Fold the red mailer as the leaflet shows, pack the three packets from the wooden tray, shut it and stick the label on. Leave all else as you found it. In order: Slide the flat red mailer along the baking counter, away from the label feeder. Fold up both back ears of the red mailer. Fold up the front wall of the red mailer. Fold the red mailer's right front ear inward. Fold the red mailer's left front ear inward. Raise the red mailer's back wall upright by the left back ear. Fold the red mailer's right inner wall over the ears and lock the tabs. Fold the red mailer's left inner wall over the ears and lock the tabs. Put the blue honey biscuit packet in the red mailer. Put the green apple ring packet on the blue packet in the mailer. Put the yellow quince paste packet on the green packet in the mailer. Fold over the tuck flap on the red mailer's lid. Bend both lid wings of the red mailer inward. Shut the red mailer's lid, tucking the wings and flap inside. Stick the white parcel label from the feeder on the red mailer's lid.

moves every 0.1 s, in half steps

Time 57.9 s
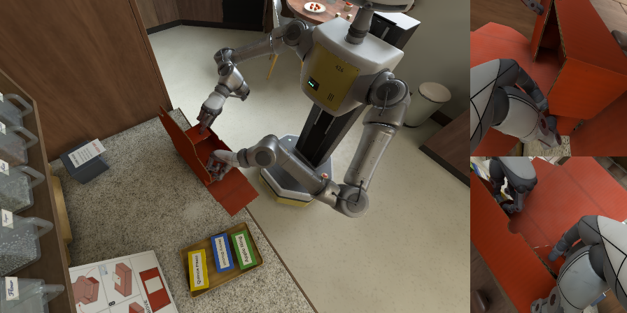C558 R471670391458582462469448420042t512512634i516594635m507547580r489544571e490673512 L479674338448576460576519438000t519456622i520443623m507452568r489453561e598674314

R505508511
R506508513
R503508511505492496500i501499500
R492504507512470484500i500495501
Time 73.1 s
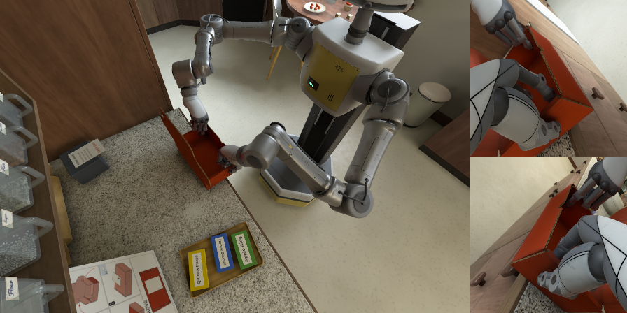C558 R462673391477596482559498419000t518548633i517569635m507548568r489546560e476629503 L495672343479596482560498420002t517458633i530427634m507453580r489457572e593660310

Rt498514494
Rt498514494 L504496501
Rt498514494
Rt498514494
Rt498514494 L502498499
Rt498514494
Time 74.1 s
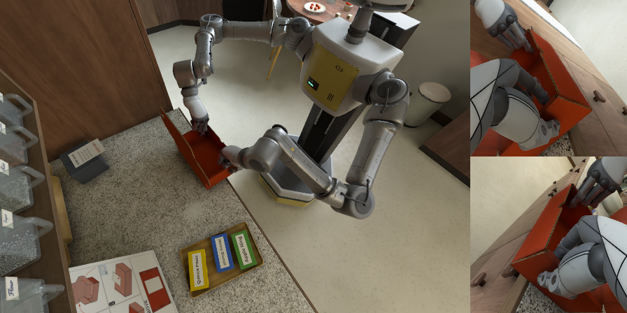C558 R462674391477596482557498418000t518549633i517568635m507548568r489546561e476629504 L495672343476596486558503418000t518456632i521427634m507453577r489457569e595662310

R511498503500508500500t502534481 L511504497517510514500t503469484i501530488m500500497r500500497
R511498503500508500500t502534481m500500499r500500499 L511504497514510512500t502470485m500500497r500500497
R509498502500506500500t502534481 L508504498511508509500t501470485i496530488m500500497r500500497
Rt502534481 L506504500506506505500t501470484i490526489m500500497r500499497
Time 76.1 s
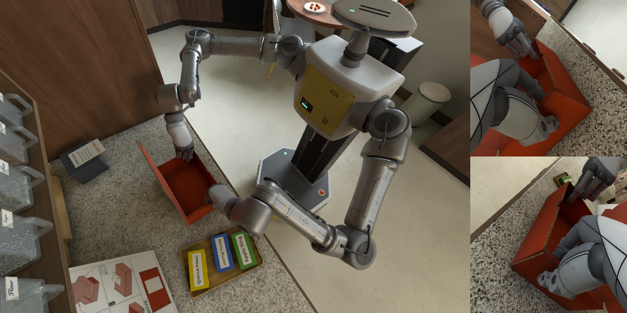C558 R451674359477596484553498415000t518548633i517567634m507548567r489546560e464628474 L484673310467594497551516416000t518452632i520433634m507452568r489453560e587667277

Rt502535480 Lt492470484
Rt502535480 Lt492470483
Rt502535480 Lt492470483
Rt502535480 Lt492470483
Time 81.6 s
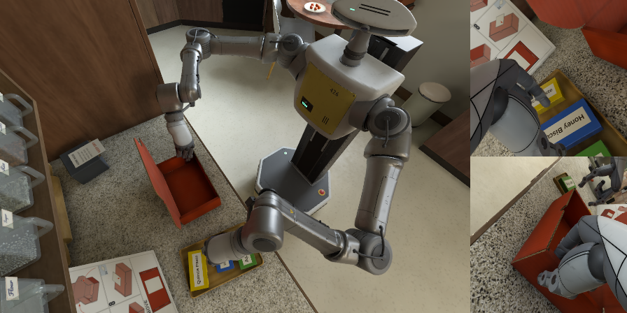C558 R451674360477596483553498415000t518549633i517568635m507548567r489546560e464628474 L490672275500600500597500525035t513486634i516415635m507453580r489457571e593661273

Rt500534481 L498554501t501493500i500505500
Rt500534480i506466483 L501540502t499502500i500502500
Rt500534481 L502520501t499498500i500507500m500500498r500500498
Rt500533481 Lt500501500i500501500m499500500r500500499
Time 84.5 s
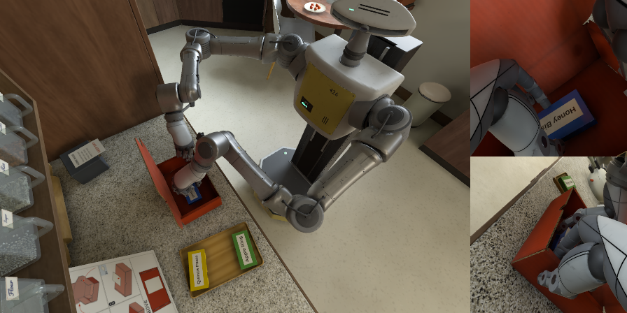C558 R451674360477596483553498415000t518549633i517568635m507548567r489546560e464628474 L458678328500600499587500549030t513482634i517419635m507452567r489454560e553660300

Rt501533481
Rt501533481 L504504499
Rt501533481
Rt501533481
Rt501533481 Lt501492499i500508499
Rt501533481 L504502499t500498500i500502500
Rt501533481 L504500499t500501500i500499500
Rt501533481
Rt501533481 L504498499i500499500
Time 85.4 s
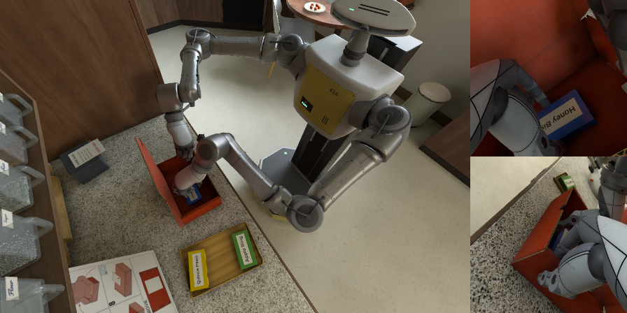C558 R451674360477596483553498415000t518549633i517568635m507548567r489546560e464628474 L458680328500600499587500549033t513483634i516417635m507452567r489454560e554661300

Rt501533481 Lt500501500
Rt501533481 L504496499t499503500i500497500
Rt501533481 L504496499t499505500i500495500m500501504r500501504
Rt501533481 L502488499t499503500i500495500m500502507r500501506
Rt501533481 L502466499m500502508r500501506
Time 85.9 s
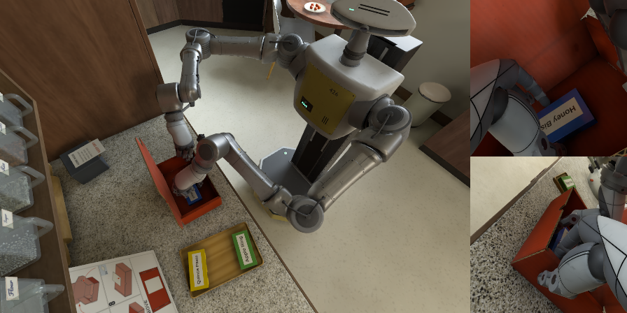C558 R451674360477596483553498415000t518549633i517568635m507548567r489546560e464628474 L458679328500600499587500549039t512487634i516412635m507453571r489455564e554661300

Rt501533481 L505438496m500500507r500501506
Rt501533481 L511410488500498500500m500499505r500502505e488448489
Rt501533481 L523404472500496500500m500499503r500501503
Rt501533481 L543428441500492500500m500500502
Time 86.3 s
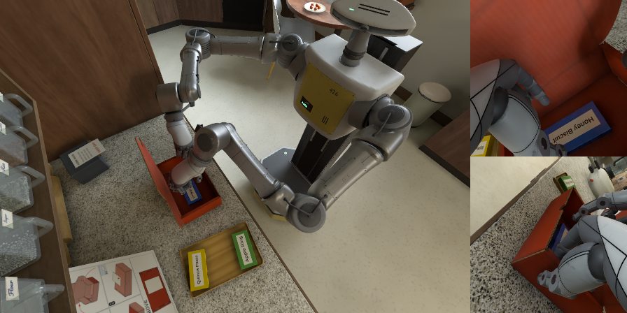C558 R451674360477596483553498415000t518549633i517568635m507548567r489546560e464628474 L460663325500600499586500550039t512488634i516411635m507453579r489457571e552652297

Rt501533481 L561464413500490500500m500500501
Rt501533481 L569486398502488499500
Rt501533481 L571492395502488499500
Rt501533481 L572496399499490498500e572504443
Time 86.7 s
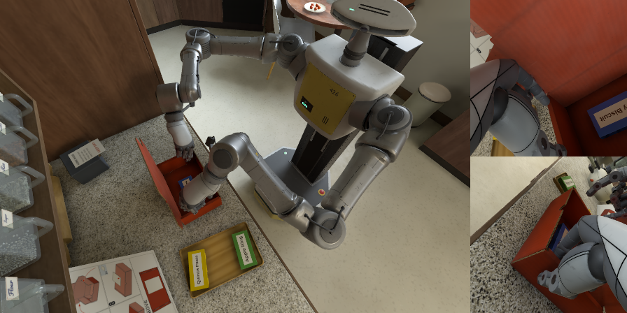C558 R451674360477596483553498415000t518549633i517568635m507548567r489546560e464628474 L473658306499600500582500557039t512488634i516411635m507453580r489457571e564653286

Rt501533481 L575500404
Rt501533481 L584510412500508500500
Rt501533481 L592524424500524500500
Rt501533481 L599536433499536498500
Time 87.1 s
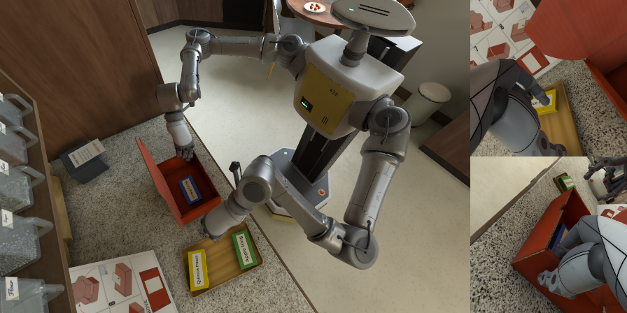C558 R451674360477596483553498415000t518549633i517568635m507548567r489546560e464628474 L488660289499600500583501555039t512488634i516411635m507453580r489457571e584656274

Rt501533481 L595538442499540498500
Rt501533481 L578532455500536500500
Rt501533481 L556522471502526499500
Rt501533481 L529512487502514499500
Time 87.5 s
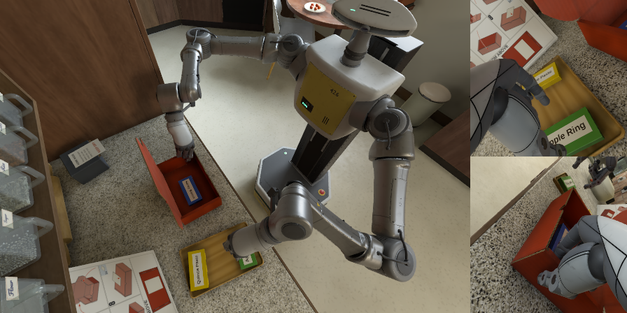C558 R451673360477596483553498415000t518549633i517568635m507548567r489546560e464628474 L506668277500600499595501530039t512488634i516411635m507453580r489457571e607660268

Rt501533481
Rt501533481 L501498502
Rt501533481
Rt501533481 L501504502i500503500
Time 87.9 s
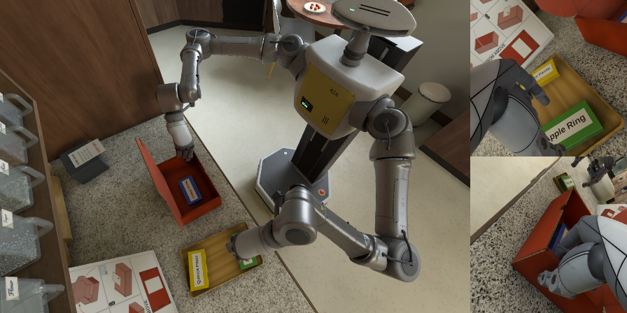C558 R451674360477596483553498415000t518549633i517568635m507548567r489546560e464628474 L507668277500600500596500528039t512488634i516411635m507453580r489457571e609660268

Rt501533481 L497528503t501497500i500506500
Rt501533481 L495552506t501493500
Rt501533481 L497554505t501492500i500505500
Rt501533481 L501540502t499501500i500502500
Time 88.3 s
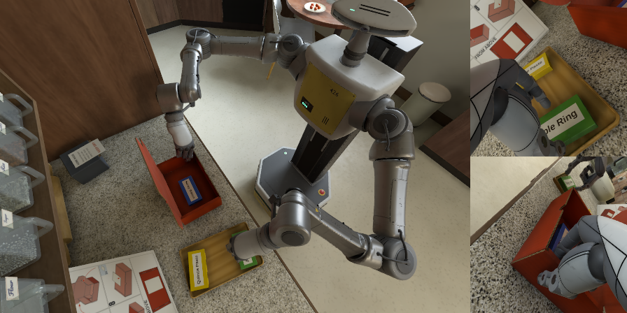C558 R451674360477596483553498415000t518549633i517568635m507548567r489546560e464628474 L507677277500600500596500528030t513482634i516417635m507453580r489457571e610665270

Rt501533481 L501520502t500498500i501507500m500500499r500500499
Rt501533481 Lt500501500i500501500m500499500r500500501
Rt501533481 Lt500494500i500505500m500500499r500500499
Rt501533481 L502502501t501490499i501508499m500500496r500500497
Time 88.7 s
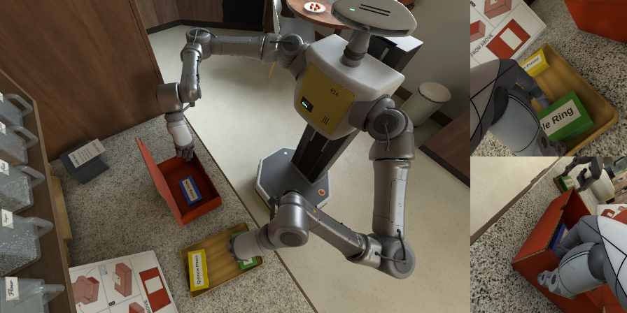C558 R451674360477596483553498415000t518549633i517568635m507548567r489546560e464628474 L506679277500600500596500528032t513483634i516418635m507453579r489456570e610666270

Rt501533481 Lt501489499i501509499
Rt501533481 Lt501487498i501511498m500500497r500500497
Rt501533481 Lt501487498m500500497r500500497
Rt501533481 Lt501488498m500500497r500500497
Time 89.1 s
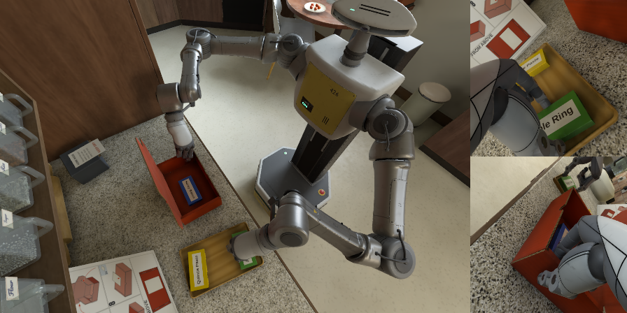C558 R451674360477596483553498415000t518549633i517568635m507548567r489546560e464629474 L506679277500600500596500528030t513482634i516419635m507453574r489456566e610666270

Rt501533481 L502494501t501489499i501511499m500500497r500499497
Rt501533481 L501470502t501489499m500500497r500499497
Rt501533481 L494440506499496498500t501488499m500500497r500499497
Rt501533481 L468416520500484500500
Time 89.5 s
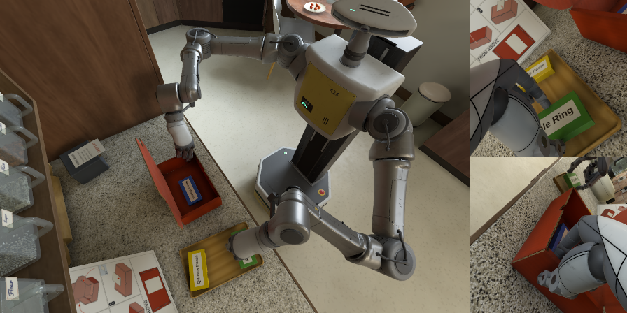C558 R451674359477596484553498415000t518549633i517568635m507548567r489546560e464629474 L505672278500600500595500530030t513482634i516419635m507453570r489455562e608663269

Rt500533481 L441412534500470500500t501488498m500499498r500499498
Rt500533481 L415426551500460500500
Rt500533481 L402444563498456501500
Rt500533481 L403462580498466501500
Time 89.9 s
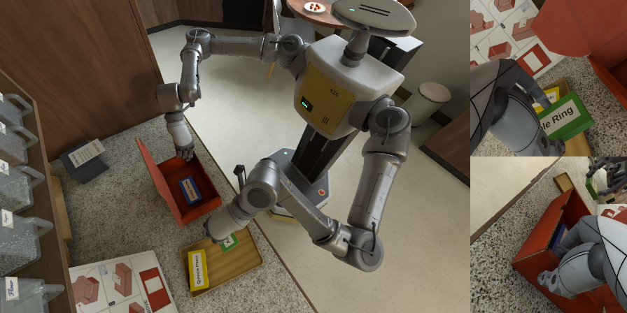C558 R451674360477596484553498415000t518549633i517568635m507548567r489546560e464628474 L487658289500600500583500555030t513482634i516418636m507452569r489454560e583654274

Rt500533481 L411474594498482501500e392454549
Rt500533481 L423488605498498501500e411452546
Rt500533481 L432494608499508502500e423466548
Rt500533481 L436500611501512502500
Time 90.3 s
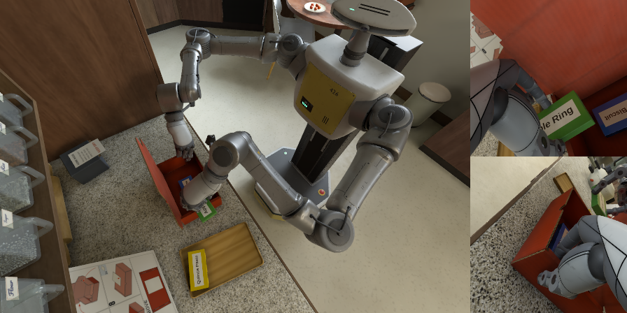C558 R451674360477596483553498415000t518549633i517568635m507548567r489546560e464628474 L471656310501600499583500556030t513482634i516418636m507452569r489454560e563646284

Rt500533481 L436510607501512502500
Rt500533481 L445544588501510502500
Rt500533481 L458576563501508502500
Rt500533481 L477584534
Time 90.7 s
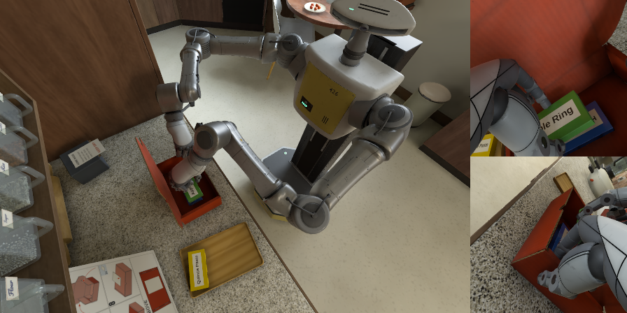C558 R451674360477596483553498415000t518549633i517568635m507548567r489546560e464628474 L459666327501600499586500551030t513482634i516418636m507452569r489454560e552649296

Rt500533481 L491570513
Rt500533481 L501550502
Rt500533481 L504532501
Rt500533481 L504514499
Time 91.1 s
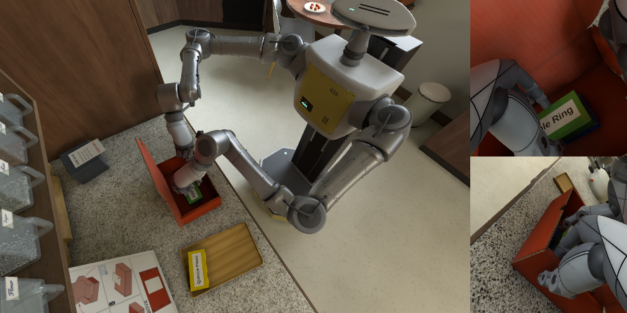C558 R451674360477596483553498415000t518549633i517568635m507548567r489546560e464628474 L459675328500600500586500551030t513482634i516418636m507452569r489454560e553655297

Rt500533481 L502504499
Rt500533481
Rt500533481
Rt500533481 Lt501492499i501508499m500500499r500499500
Rt500533481 L504500499t500498500i500502500m500500499r500499500
Rt500533481 L504498499t500501500i500499500m500500501r500501500
Rt500533481 Lm500500501r500501500
Rt500533481 L504496499i500499500
Rt500533482 Lt500501500i500499500
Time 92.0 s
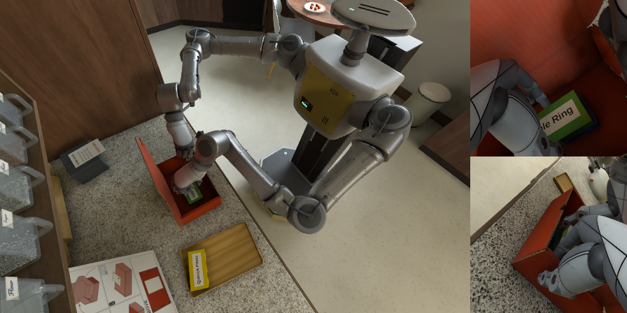C558 R451674360477596483553498415000t518549633i517568635m507548567r489546560e464628474 L459676328500600500586500551033t513484634i516417636m507452569r489455560e553656297

Rt500533482 L504494499t499503500i500497500
Rt500533481 Lt499505500i500494500m500501504r500501504
Rt500533481 L502488499t499503500i500495500m500500506r500501506
Rt500533481 L502466499t500501500m500500507r500501506e491476498
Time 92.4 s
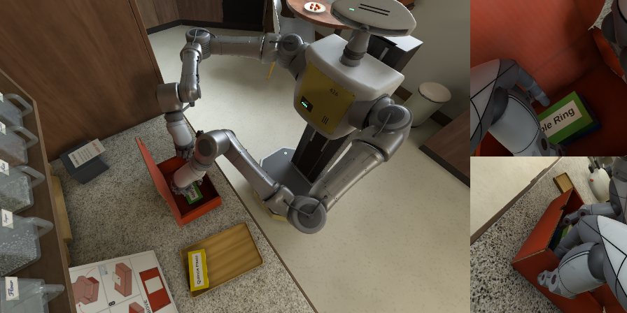C558 R451674360477596483553498415000t518549633i517568635m507548567r489546560e464628474 L459674328500600500586500551040t512488634i516411636m507452574r489456565e553655297

Rt500533481 L506442494m500500506r500501506e490462495
Rt500533481 L519424473500498500500m500501505r500501505e501460483
Rt500533481 L535426450500496500500e517464468
Rt500533481 L552450422500494500500
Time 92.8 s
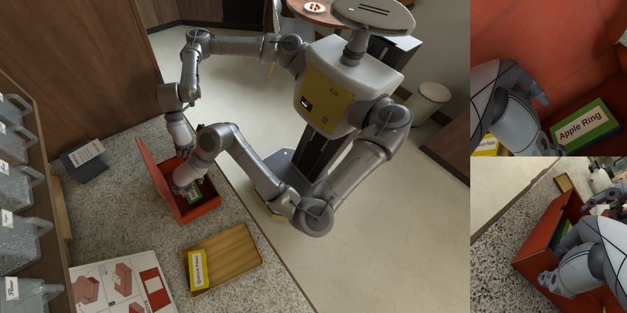C558 R451674360477596483553498415000t518549633i517568635m507548567r489546560e464628474 L463660321500600499585501552040t512488634i516411636m507453580r489457571e554648293

Rt500533481 L563478404500494500500
Rt500533481 L568494394502494499500
Rt500533481 L568496394501492498500
Rt500533482 L567496396499492498500
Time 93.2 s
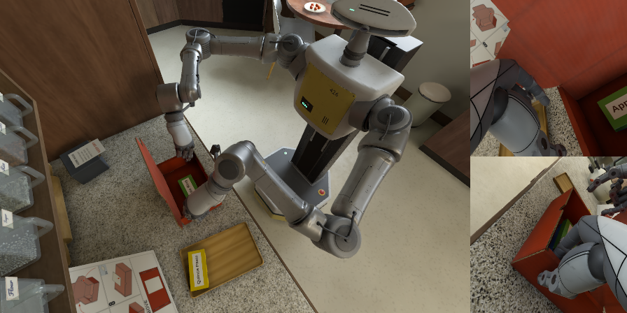C558 R451674360477596483553498415000t518549633i517568635m507548567r489546560e464628474 L477659299500600500583500556039t512488634i516411636m507453580r489457571e568649281

Rt500533482 L565494399500492500500e577498452
Rt500533481 L567494398500494500500
Rt500533481 L561498398
Rt500533481 L533510400499510498500
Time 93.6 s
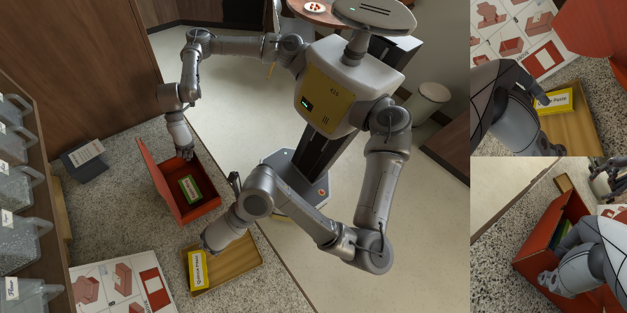C558 R451674360477596483553498415000t518549633i517568635m507548567r489546560e464628474 L489658278500600500581500559040t512488634i516411636m507453580r489457571e585648272

Rt500533481 L495520407499524498500
Rt500533481 L447534428500542500500
Rt500533481 L417542454499552502500
Rt500533481 L419536472499548502500
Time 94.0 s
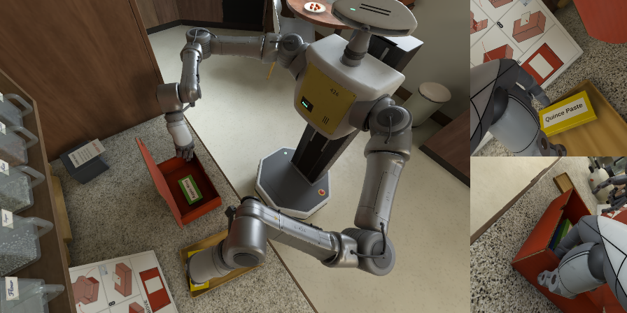C558 R451674360477596484553498415000t518549633i517568635m507548567r489546560e464628474 L480665265501600501593499536039t512488634i516410636m507453580r489457571e585648271

Rt500533481 L443524484499534502500
Rt500533481 L471510494499518502500
Rt500533482
Rt500533482 L501498502
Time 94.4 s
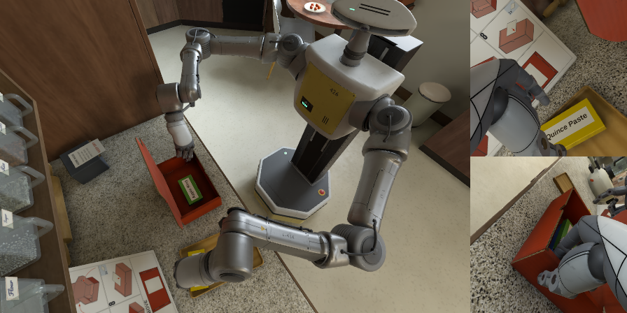C558 R451674360477596483553498415000t518549633i517568635m507548567r489546560e464628474 L472668262501600500598499520039t512488634i516410636m507453580r489457571e580647274

Rt500533481
Rt500533481 L501504504
Rt500533481 L505522511500504500500
Rt500533481 L510540514500506500500
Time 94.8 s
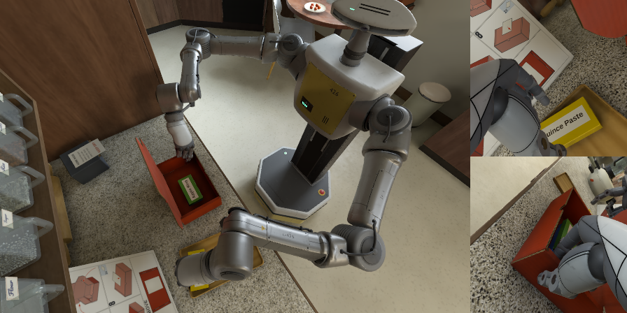C558 R451674360477596483553498415000t518549633i517568635m507548567r489546560e464628474 L472670263501600500598499519039t512488634i516410636m507453580r489457571e581648274

Rt500533481 L509544510
Rt500533481 L506532505
Rt500533482 L505518503
Rt500533482 L507506502
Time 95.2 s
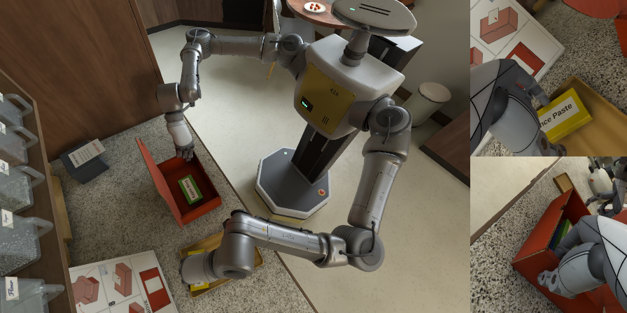C558 R451674360477596483553498415000t518549633i517568635m507548567r489546560e464628474 L473677264500600500598500518040t512488634i516410636m507453580r489457571e583653274

Rt500533481 L509504502i500501500
Rt500533481 L509508502500500500500
Rt500533481 L507512502
Rt500533481 L504514501i501504500
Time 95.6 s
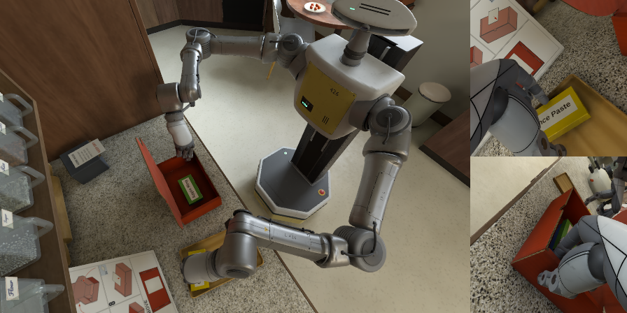C558 R451674360477596483553498415000t518549633i517568635m507548567r489546560e464628474 L474678264499600500598501518041t512488634i515408635m507453580r489457571e584654274

Rt500533481
Rt500533482 Li501505500
Rt500533482 L504510501i501506500
Rt500533481 Li501506501
Rt500533481 Li501503501
Rt500533481 Lt501497500i501502501
Rt500533481 L502510501t501493500i500502500
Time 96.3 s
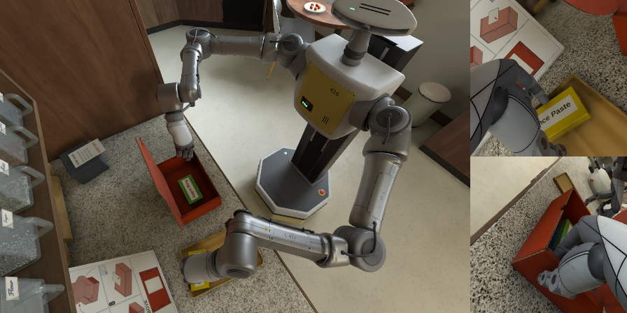C558 R451674360477596483553498415000t518549633i517568635m507548567r489546560e464628474 L474678264498600499598502518040t512487634i516408635m507453580r489457571e584654274

Rt500533481 L500510500t500501500
Rt500533482 Lt500499500i501508500m500500499r500500499
Rt500533482 L500506500t499498500i501510501m500500497r500500497
Rt500533481 Lt500494500i501510500m500500496r500500497
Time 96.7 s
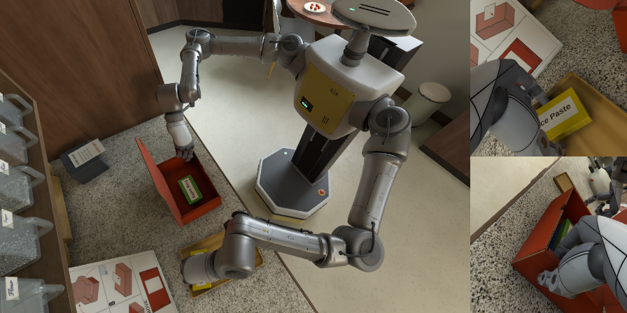C558 R451674359477596483553498415000t518549633i517568635m507548567r489546560e464628474 L474680264500600500598500518034t513484634i516414635m507453578r489457570e584654274

Rt500533481 Lt500492499i501509499r500500497
Rt500533481 Lt501490499i501509499m500500497r500500497
Rt500533481 Lt500489499i500510499m500500497r500500497
Rt500533482 Lt500489499i500511499m500500497r500500497
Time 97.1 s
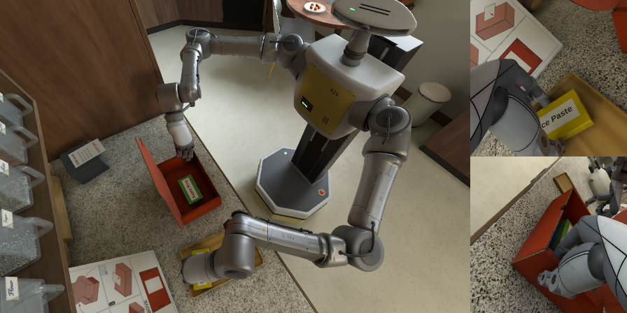C558 R451674360477596483553498415000t518549633i517568635m507548567r489546560e464628474 L474680264500600500598500518030t513481634i517418635m507453574r489457566e583654274

Rt500533482 L501490502t501488498m500500497r500499497
Rt500533481 L502466501t500488498i501512498m500500497r500499497
Rt500533481 L509438503500496500500t501488498m500500497
Rt500533481 L536416510500478500500t500489498m500499497r500499498
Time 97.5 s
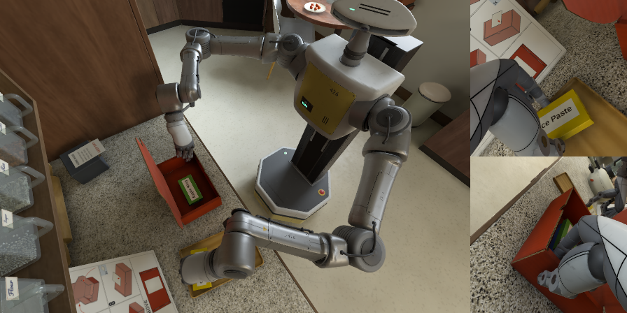C558 R451674360477596483553498415000t518549633i517568635m507548567r489546560e464628474 L474674264500600500598500519029t513481634i516418635m507453570r489456562e583651273

Rt500533481 L565408520500460500500t500488498e531470478
Rt500533482 L587422532500444500500t500488498m500499499r500498499
Rt500533482 L585442547500440500500t500488498
Rt500533481i506465482 L538466576500456500500t500488498
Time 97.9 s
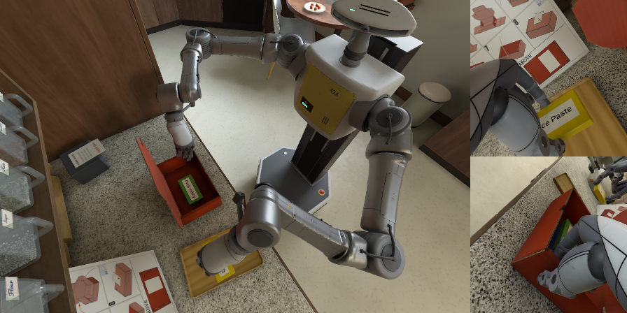C558 R451673360477596483553498415000t518549633i517568635m507548567r489546560e464628474 L489658270499600500586501552030t513481634i516418635m507452568r489454560e590647269

Rt500533481 L483480603499480498500t500488498
Rt500533481 L445492617501498496500t500488498
Rt500533482 L435498618501506498500t500488498
Rt500533482 L435500616501508498500t500488498
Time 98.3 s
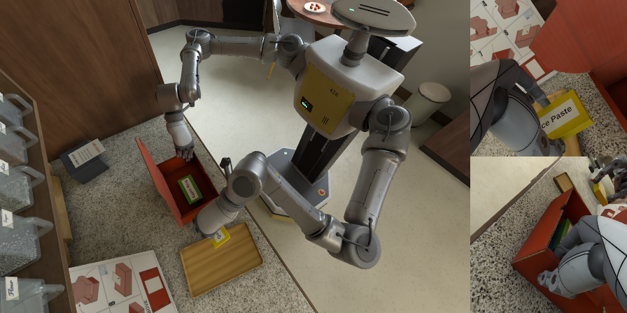C558 R451674360477596484553498415000t518549633i517568635m507548567r489546560e464628474 L481656292500600500582500558030t513481634i516418635m507452568r489454560e575647276

Rt500533481 L437498615500508500500t500488498e416488555
Rt500533481 L434496614500508500500t500488498
Rt500533481 L435502610501508502500t500488498
Rt500533482 L441526601501508502500t500488498
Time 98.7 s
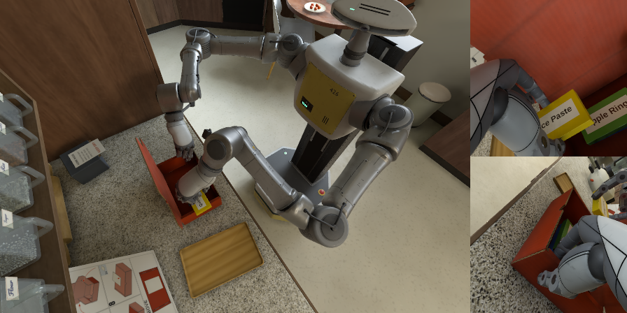C558 R451674360477596483553498415000t518549633i517568635m507548567r489546560e464628474 L469656313501600500584499554030t513481634i516418635m507452568r489454560e558644289

Rt500533482 L448548585501506502500t500488498
Rt500533481 L467560550t500488498
Rt500533481 L485558519t500488498
Rt500533481 L499548502t499488498
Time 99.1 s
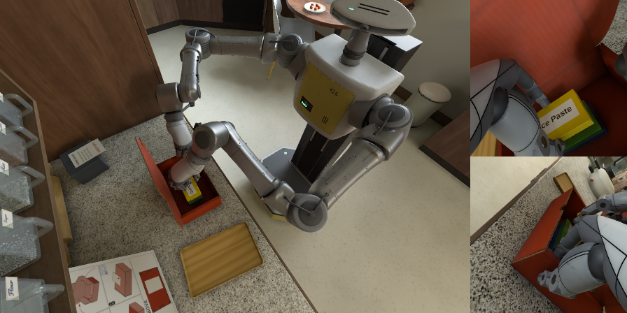C558 R451674360477596483553498415000t518549633i517568635m507548567r489546560e464628474 L458667328501600500586499551030t513481634i516418635m507452568r489454560e551650297

Rt500533482 L504532499t499488498
Rt500533482 L504516499t499488498
Rt500533481 Lt499488498
Rt500533481 Lt499488498
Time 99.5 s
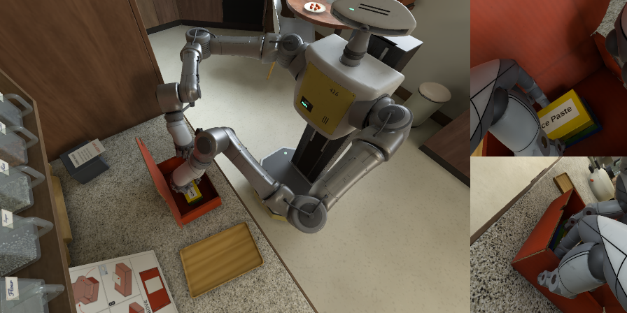C558 R451674360477596483553498415000t518549633i517568635m507548567r489546560e464628474 L458672328500600500586500551030t513481634i516418635m507452568r489454560e552653297

Rt500533481 Lt499488498
Rt500533482 Lt499488498
Rt500533482 Lt499488498
Rt500533481 L504496499t499488498
Rt500533481 Lt499488498i502511498
Rt500533481 L503498497t499488498
Rt500533481 L504498499t498488498
